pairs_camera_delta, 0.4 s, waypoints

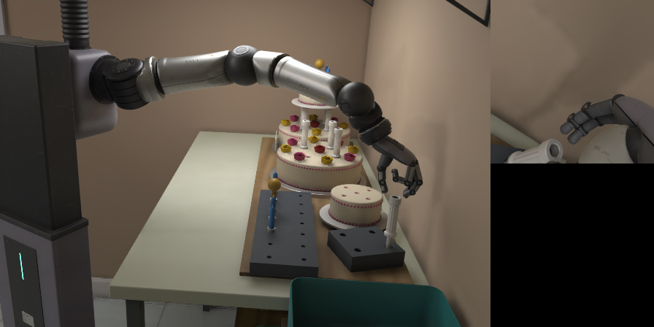R 304 52 1025, -3 94 33, 95 14 -29, 29, tips 12 18 104, 20 60 105, 5 60 105, -8 34 55. Base. Camera 547, 3 -95 -32

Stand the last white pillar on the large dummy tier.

position x=+0 y=+18 z=+5 grip=-14 thumb thumb_x=+0 thumb_y=+8 thumb_z=+0 index index_x=+0 index_y=-7 index_z=+0 middle middle_x=+0 middle_y=-9 middle_z=+0 ring ring_x=+0 ring_y=+0 ring_z=-1 | base forward=+0 left=+0 turn_left=+0.0
